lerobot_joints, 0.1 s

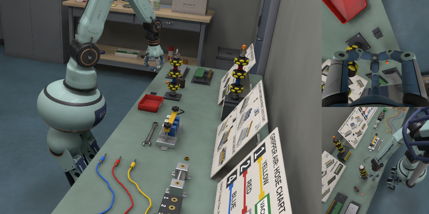R joints -45 7 129 -11 30 -64, 267 278 140, 12 12 -99, -48 88 5, 18, tips 0 -18 133, 13 8 132, -16 9 132. Torso joints 280. Base. Camera 634 -1489 755, -16 89 -42, 97 21 8
{"j1.pos": -45.4, "j2.pos": 6.6, "j3.pos": 129.3, "j4.pos": -11.1, "j5.pos": 29.6, "j6.pos": -64.4, "grip.pos": 13, "thumb_x.pos": 0.0, "thumb_y.pos": -18.0, "thumb_z.pos": 132.9, "index_x.pos": 13.2, "index_y.pos": 7.7, "index_z.pos": 132.5, "middle_x.pos": -15.7, "middle_y.pos": 8.6, "middle_z.pos": 132.5, "t1.pos": 280.0, "forward.pos": 0.0, "left.pos": 0.0, "turn_left.pos": 0.0}

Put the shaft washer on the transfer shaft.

{"j1.pos": -45.2, "j2.pos": -0.1, "j3.pos": 128.6, "j4.pos": -10.9, "j5.pos": 32.0, "j6.pos": -65.6, "grip.pos": 2, "thumb_x.pos": 0.0, "thumb_y.pos": -3.0, "thumb_z.pos": 122.9, "index_x.pos": -4.1, "index_y.pos": -2.7, "index_z.pos": 117.2, "middle_x.pos": 3.0, "middle_y.pos": -2.2, "middle_z.pos": 117.1, "t1.pos": 280.0, "forward.pos": 0.1, "left.pos": 0.0, "turn_left.pos": 0.0}
